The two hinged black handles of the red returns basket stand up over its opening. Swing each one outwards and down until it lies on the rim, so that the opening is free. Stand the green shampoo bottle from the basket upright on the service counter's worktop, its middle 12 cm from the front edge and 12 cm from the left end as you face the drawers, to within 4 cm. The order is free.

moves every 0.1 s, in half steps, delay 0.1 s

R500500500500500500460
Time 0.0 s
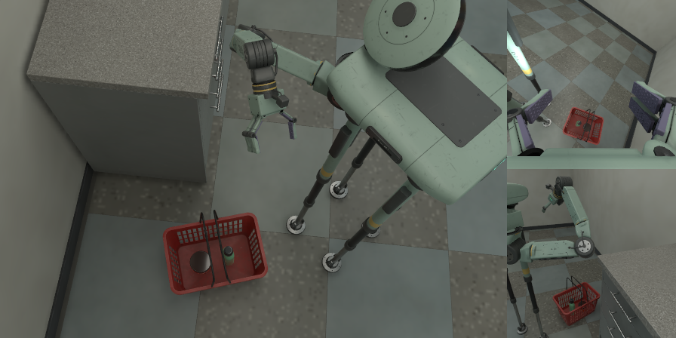C568 R532799385521561424416471454120e515830491

R498508495500504500460
R493518485500512500460
R487532475500520500460
R483544468502528499460
R480552461502534499460
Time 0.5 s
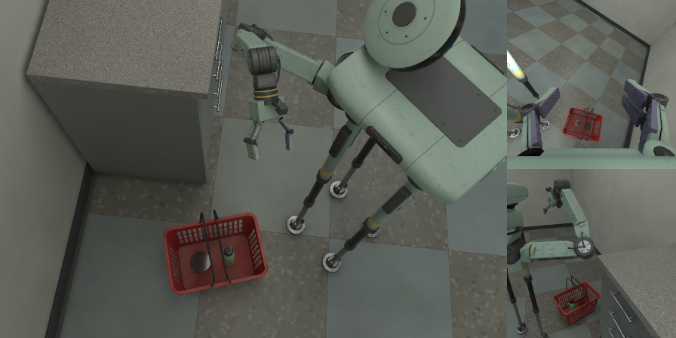C568 R530806380510562422410472466093e516830493

R479554459500536500460
R479556459500536500460e503486503
R479556459502536499460
R479556459502538499460
R478558462502538499460
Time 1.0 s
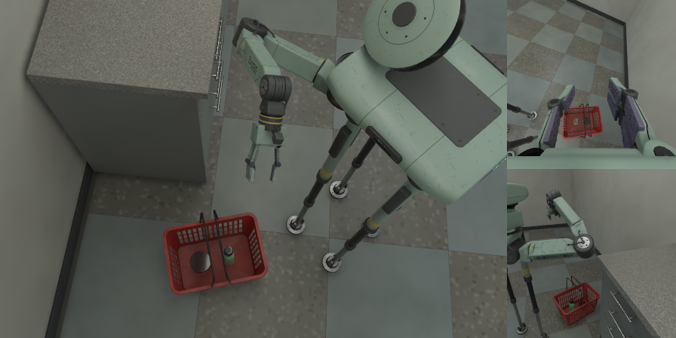C568 R525820370487563424404473494051e517826494

R476560462500538500460
R475562465500538500462e489470466
R476562467502538499500e484472450
R478562470502538499500
R477562473501538502500
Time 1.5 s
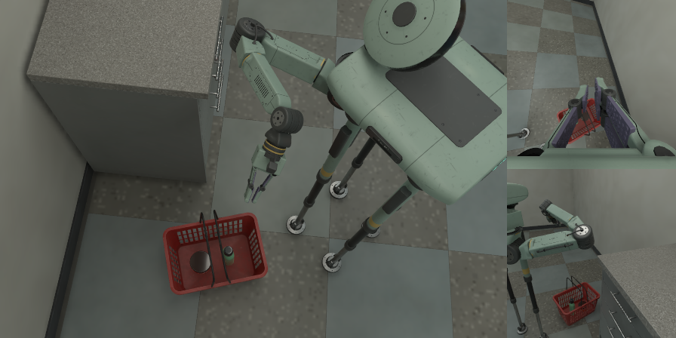C568 R518836360462564433408474528006e514817486

R476564476500538500500
R474566477502538499500
R473568479502538499500
R475570483502538499500
R474572486502538499500
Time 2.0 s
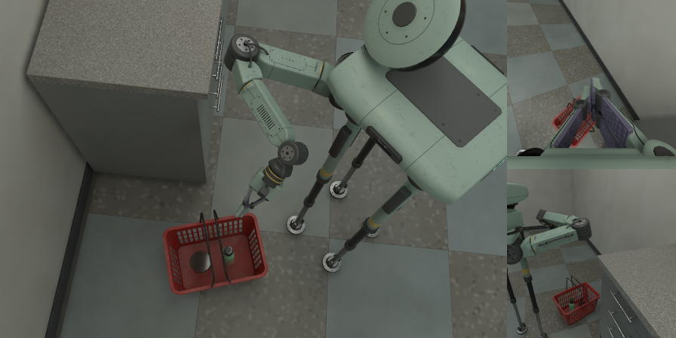C568 R511855354442565451423474558000e510814468

R473572488503536501500
R474574490503536501500
R473574493502538499500
R473574494502538499500
R475576498502536499500
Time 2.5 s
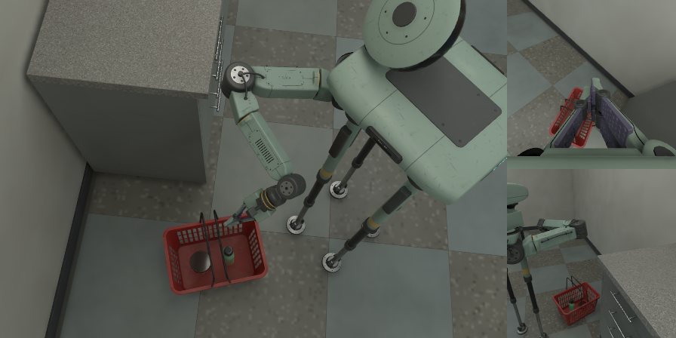C568 R504875351429566476447473580000e507821448

R474578501502536499500e505522443
R472578502502536499500e508516444
R471578500502536499500e509526443
R472578502502536499500e513520441
R474578501500536500500
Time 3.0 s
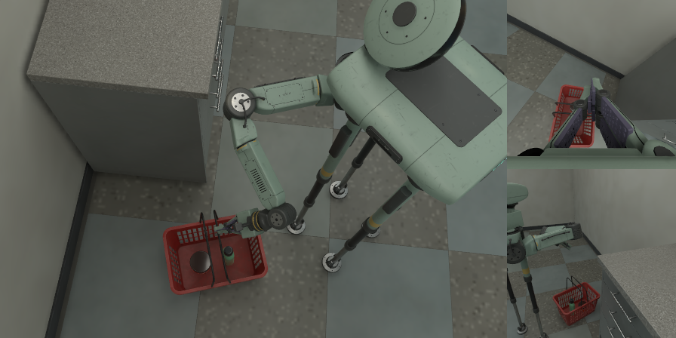C568 R496896351425567502477471593000e509829432

R474572501499534498500
R477566502501530497500
R480556500502526499500
R488540499500518500500
R494522501500510500500
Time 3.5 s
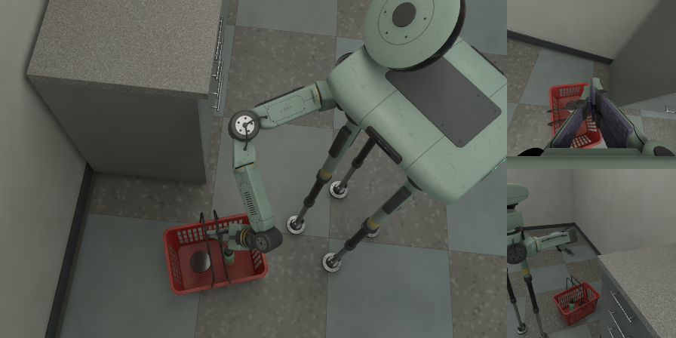C568 R489915351430567525506471595000e513842418

R498508501
hold
hold
hold
R500502500
R500510500e500504500
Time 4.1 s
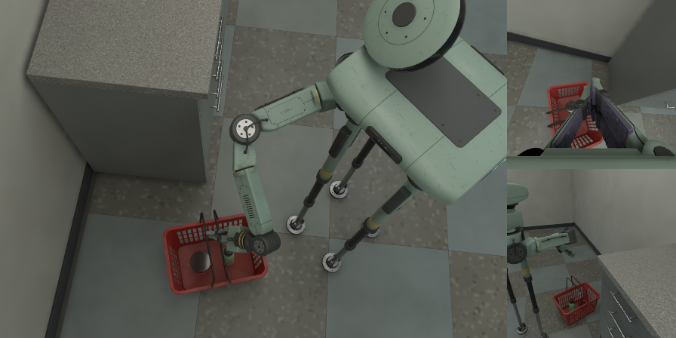C568 R489916351430567526507471595000e513843418

R500520500e500516500
R500528500e500528500
R500536500e500534500
R500544500e500540500
R500550500e501546497
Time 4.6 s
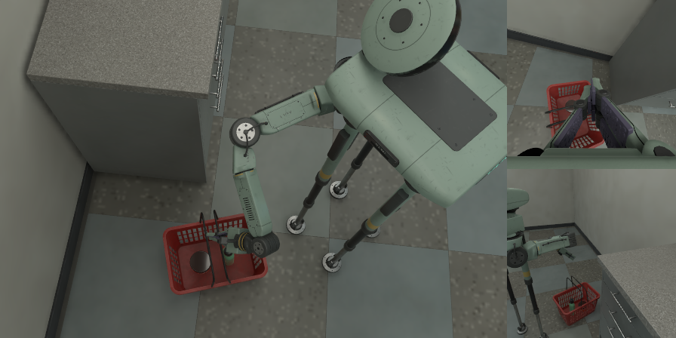C568 R489924351430567526507470595000e513849418

R500548500e500546500
R500546500e500548500
R500544500e500546500
R500544500e500544500
R500544500e500542500
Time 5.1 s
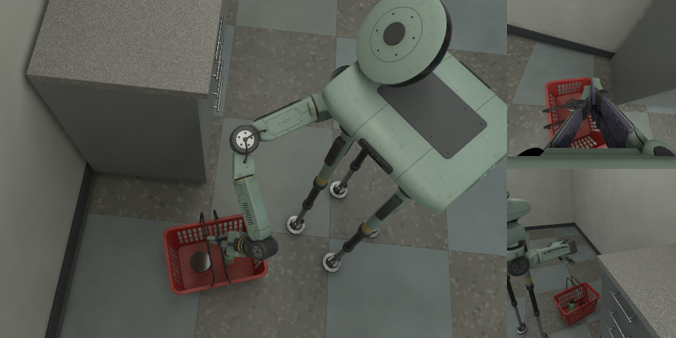C568 R489938351430567526507470595000e514864417

R500544500e500544500
R500540500e500542500
R500536500e500538500
R500536500e500536500
R500538500e500536500
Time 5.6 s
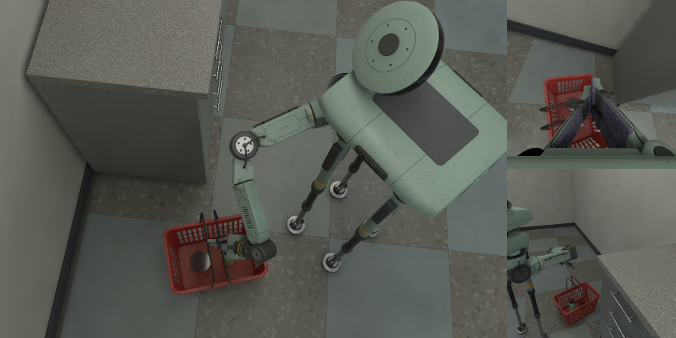C568 R489948351430567526507470595000e514873417

R500536500e500536500
R500536500e500536500
R500536500e500536500
R500534500e500536500
R500534500e500536500
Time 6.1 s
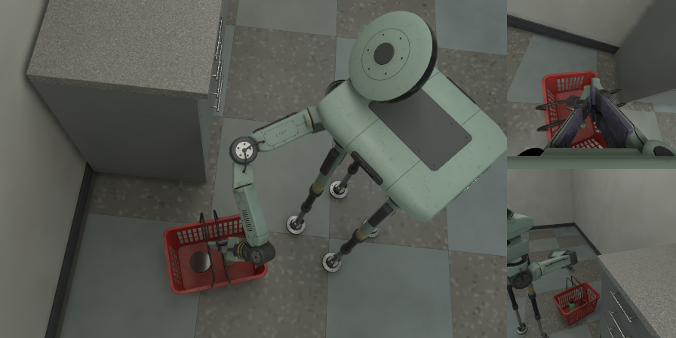C568 R489958351430567526507470595000e514883417

R500536500e500536500
R499534498e500534500
R499534498e500534500
R500536500e500536500
R500536500e500536500
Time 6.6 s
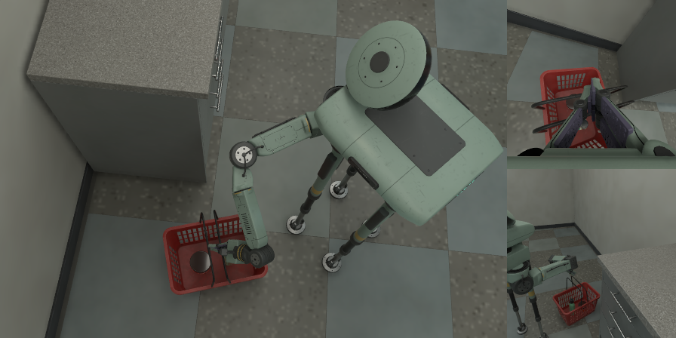C568 R489968351430567526507471595000e514893417

R500536500e500536500
R500532500e498532501
R500522500e497528503
R500514500
R500504500
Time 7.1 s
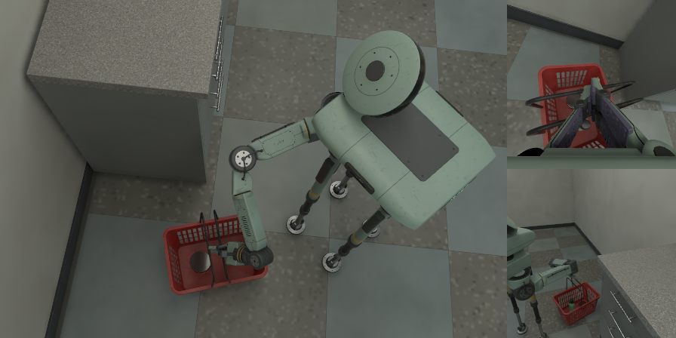C568 R489976351430567526507471595000e513902418

hold
hold
hold
hold
R501520502
R504540505
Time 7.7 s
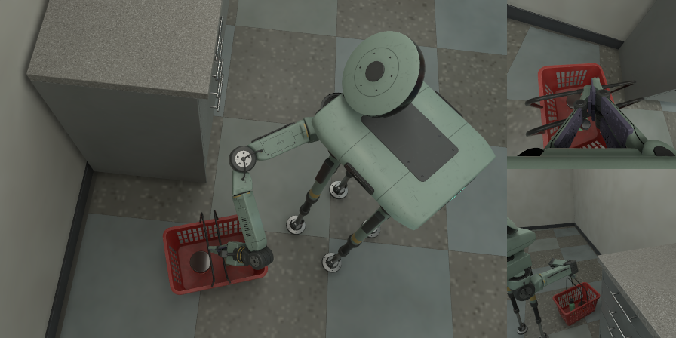C568 R489976351430567526507471595000e513903417

R520544506498498501500
R538536511496498502500
R564528515494496501500e501500497
R583524519492494501500e503492492
R591526522492492501500e505504491
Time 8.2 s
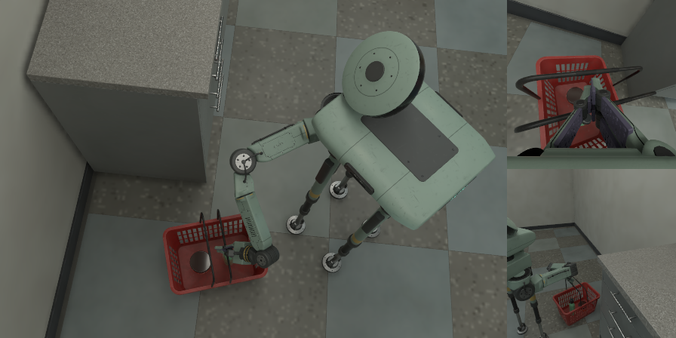C568 R497986354429567523506473596000e514907417

R589534521492492501500e508504483
R586546520492492501500e514508472
R579554519492492501500e518524472
R570566519494494501500
R557564514494494501500
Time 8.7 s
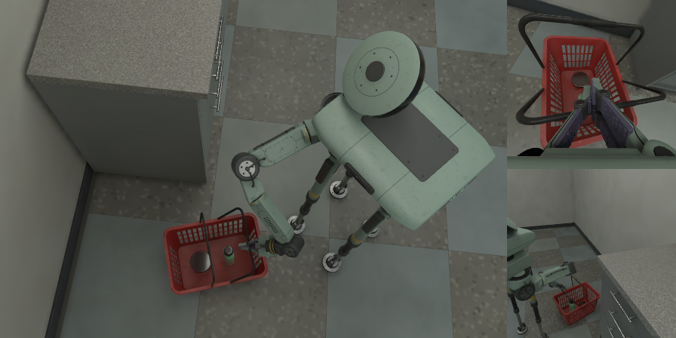C568 R521996359426567511498481598000e517909412

R529536507
hold
hold
hold
hold
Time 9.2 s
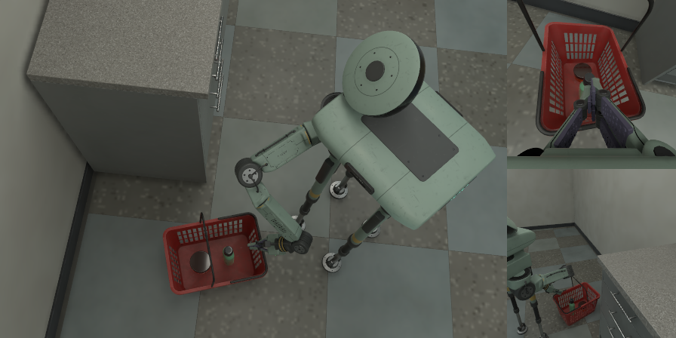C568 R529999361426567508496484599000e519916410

R479490498496496502500
R457476497493492503500
R437464496491490504500
R421456496487488506500
R410448495485484507500
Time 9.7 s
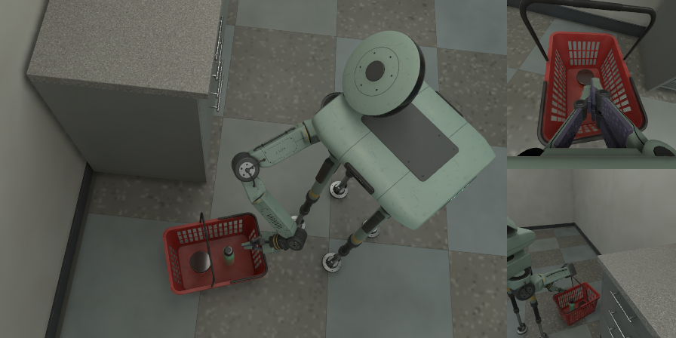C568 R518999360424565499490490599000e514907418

R405448494485484507500e473434561
R408458491487488506500e481444550
R409468488491492504500e486460542
R409480484e492470530
R410490481498498501500e496484520
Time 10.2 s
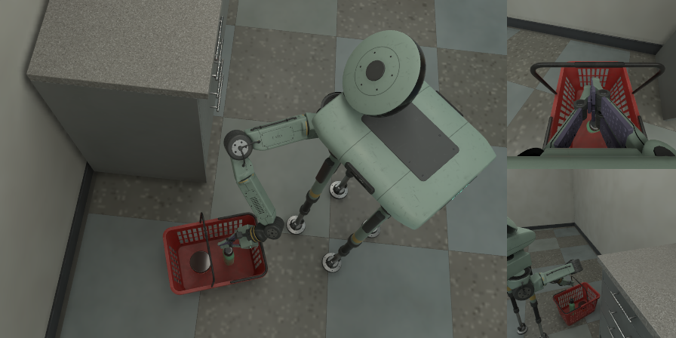C568 R493987358422560484480499598000e509893431

R410502479e498496510
R408512480e499504503
R412526480
R415534481
R419546482501500497500
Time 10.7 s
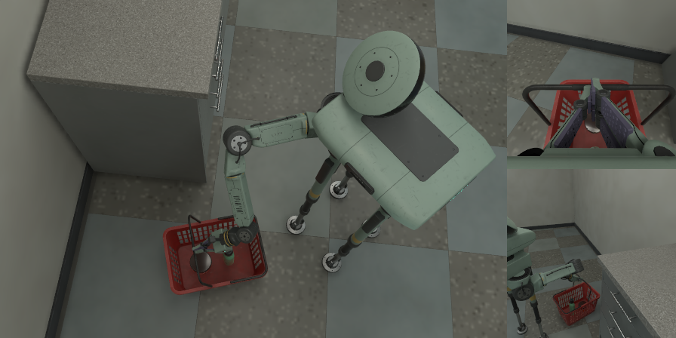C568 R470989353422560484479500598000e508894432

R422556483e509544476
R433566487
R440576488
R453582488
R465580491
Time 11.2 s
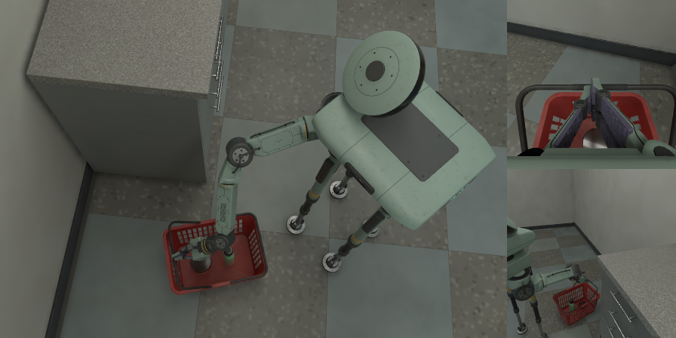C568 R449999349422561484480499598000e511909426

R478572495499498498500e525560469
R485564496
R492552497
R497542499
R499524498
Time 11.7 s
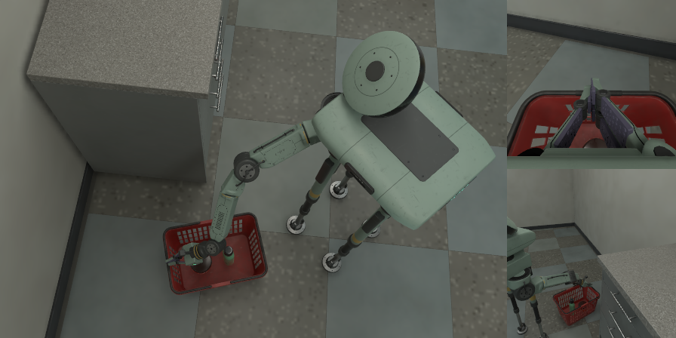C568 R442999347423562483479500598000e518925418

R502510499
hold
hold
R521498504501500497540
R544494509502500495540
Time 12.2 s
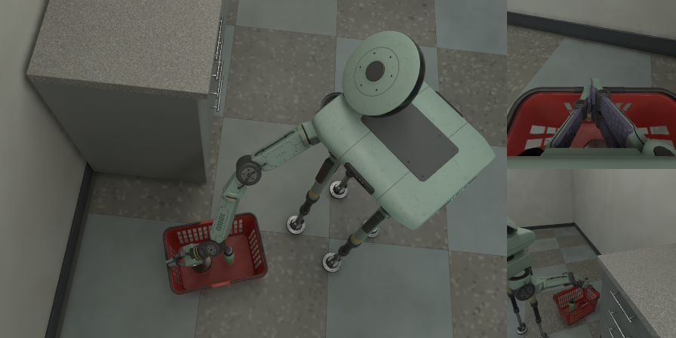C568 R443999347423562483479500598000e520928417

R566488516503500492540e473460528
R582486522501500488540e470456531
R594488523503500488540e475462533
R601494525503500488540e482470528
R603500524503502488540e488476523
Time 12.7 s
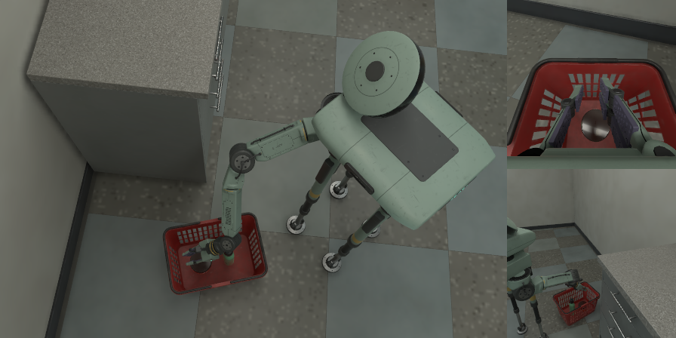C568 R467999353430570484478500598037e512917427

R601506525502502486540e492488517
R605510523502500486540e495496513
R601514525505500487540e498502510
R604516526505500487540e500506509
R601514525503500488534e502510504
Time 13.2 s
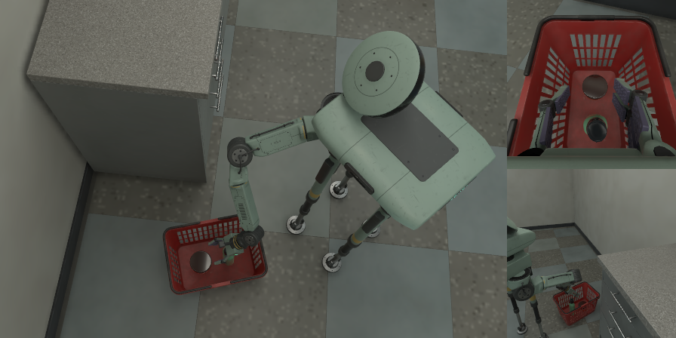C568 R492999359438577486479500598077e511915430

R593514522503500488500e503510501
R583514519503500488500e503512501
R562510516e503512501
R543506512502500495500e502508499
R520504504
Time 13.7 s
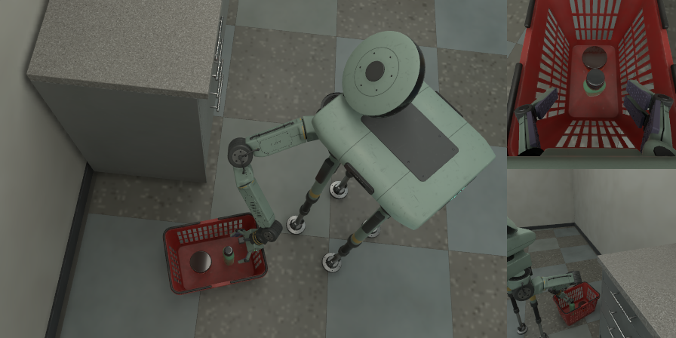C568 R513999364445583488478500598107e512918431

R506502499
hold
hold
R492518501
R485538500
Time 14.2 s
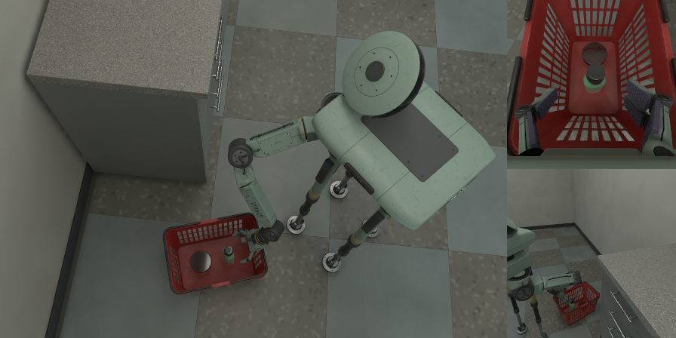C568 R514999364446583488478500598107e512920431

R478560499
R473574499500500500483e518542492
R471574500e519540489
R473562499e518536492
R475552498e516532493
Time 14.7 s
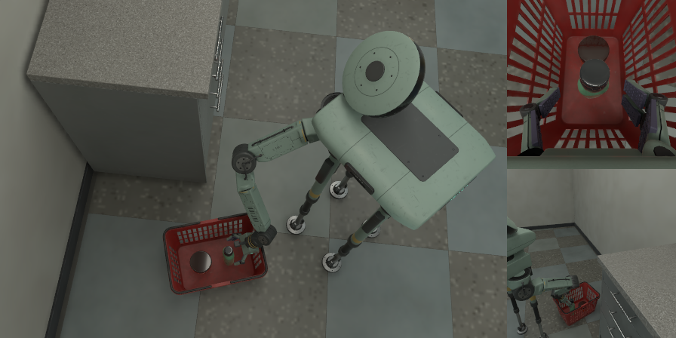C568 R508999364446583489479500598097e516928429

R477548497500500500485e516528493
R480538496e515524493
R485530496e511518495
R492516497e506510499
Re502502499
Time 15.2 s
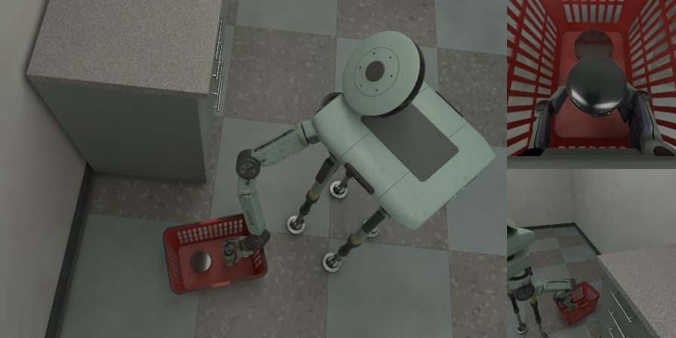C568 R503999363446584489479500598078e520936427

hold
R500500500499500498464
hold
R500500500
hold
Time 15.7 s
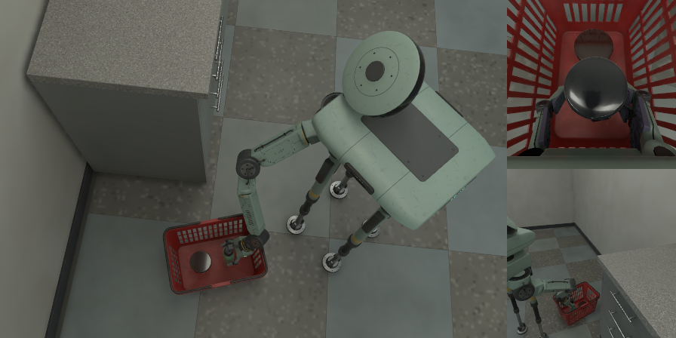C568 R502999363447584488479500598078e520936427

hold
hold
hold
hold
hold
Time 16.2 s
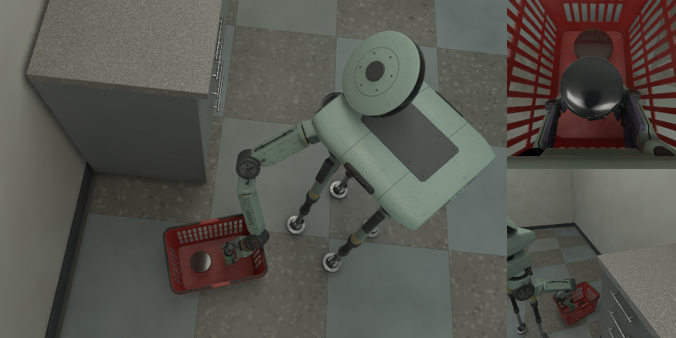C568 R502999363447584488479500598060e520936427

hold
hold
hold
R500498500
R500492500e502492499
R500480500e502480499
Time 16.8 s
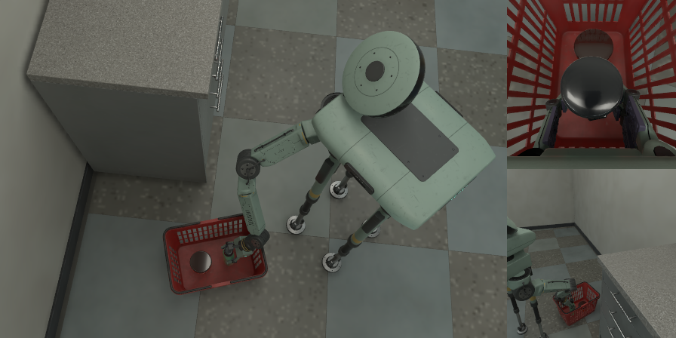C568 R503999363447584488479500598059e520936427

R497468499e499470498
R500458500e496462502
R500448500e495454502
R500444500e495450502
R500448500e496452502
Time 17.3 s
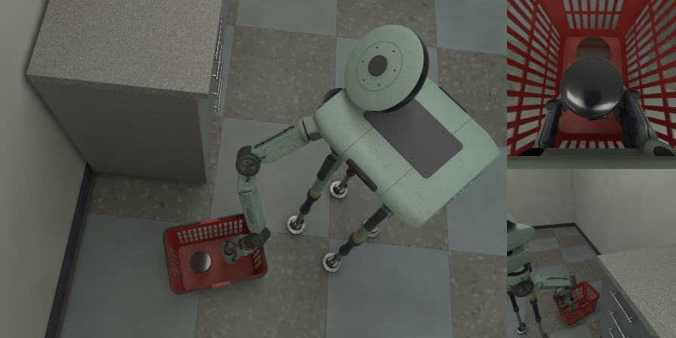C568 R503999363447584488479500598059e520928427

R500456500e500458500
R500458500499500503500e502458499
R500458500e502458499
R500450500e498452501
R500454500e498454501
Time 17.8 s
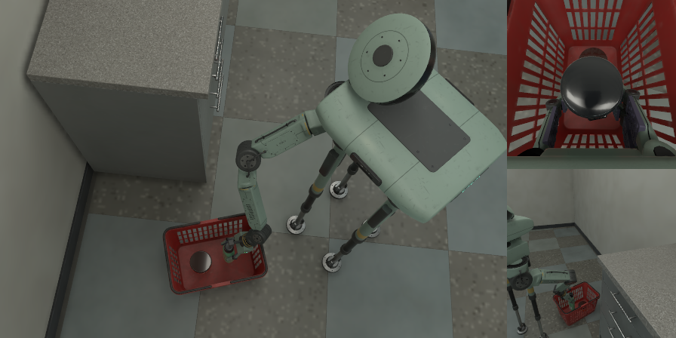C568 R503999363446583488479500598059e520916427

R500456500e498458501
R500460500e500460500
R499456498500500500500e498456501
R500458500e498460501
R500460500e498462501
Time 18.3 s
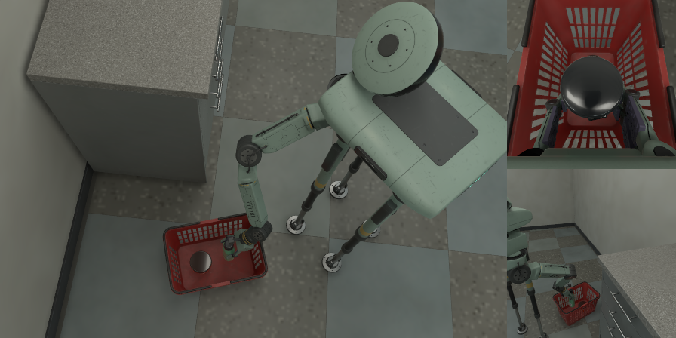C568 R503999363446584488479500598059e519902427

R500464500e500464500
R500464500e502464499
R502458499e500458500
R502458499e500458500
R500458500e500458500
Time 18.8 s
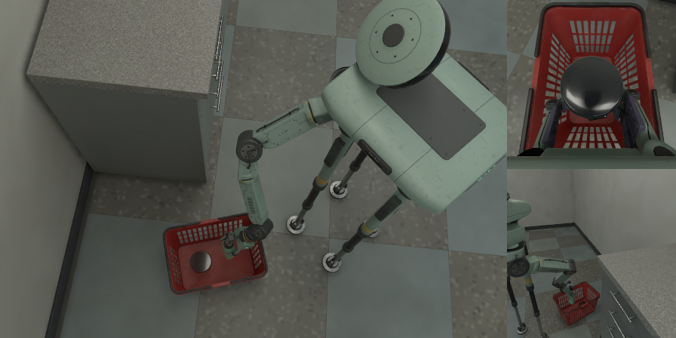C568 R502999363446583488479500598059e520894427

R500458500e500458500
R500458500e498458501
R503458501e498458501
R500462500e500462500
R500472500e505470498
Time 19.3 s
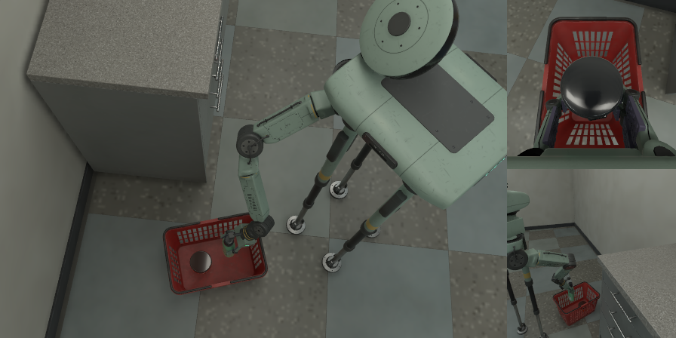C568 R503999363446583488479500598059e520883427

R500484500e505482498
hold
hold
hold
hold
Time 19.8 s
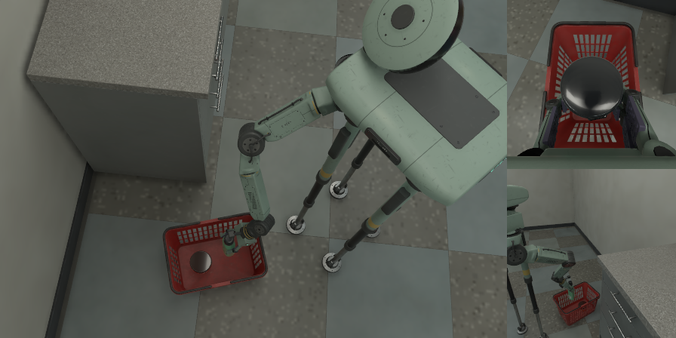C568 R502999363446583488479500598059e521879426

hold
R500474500
R500448500500502500500
R498422501500504500500e470448516
R499406503500504500500e466434517
R495392504500504500500e466424517
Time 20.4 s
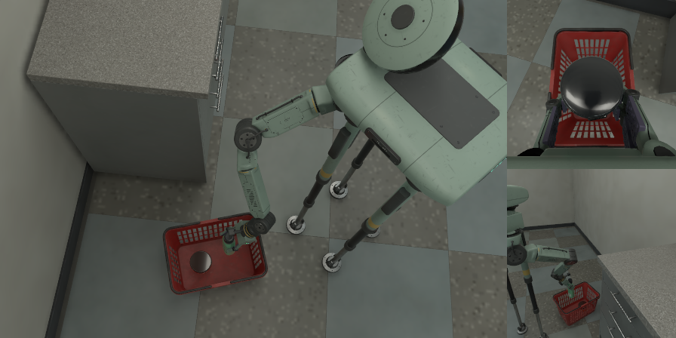C568 R503987363446584489480500598059e515868430

R494388507500506500500e470424522
R494390507501506502500e475424522
R493386510501506502500e478424525
R494388511e482422528
R492386512500504500500e485418531
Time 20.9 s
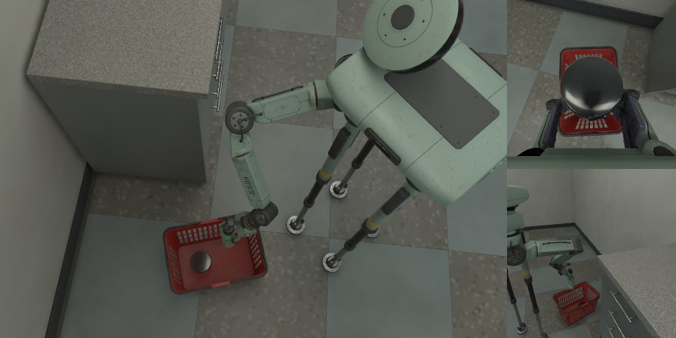C568 R502961365446584491484500599059e509852435

R492388512500506500500e491422528
R492388512
R491386513499504503500e500424533
R491390513499506503500e503422531
R492388512500506500500e508420532
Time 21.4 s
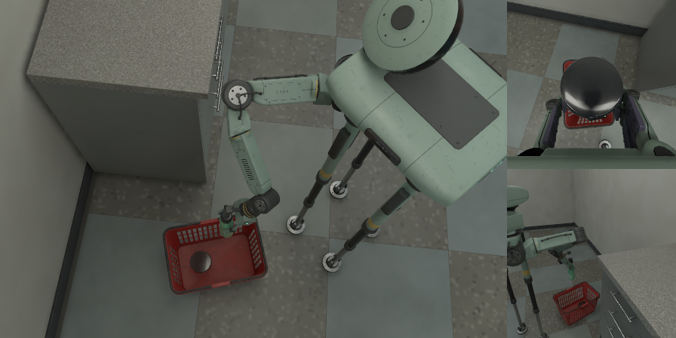C568 R500931369446584493488500599059e507831444

R493390510500504500500e511424530
R492390510501504502500e516424530
R492388512501506502500e513448538
R494388511e509472549
R492390512498504501500e505492550
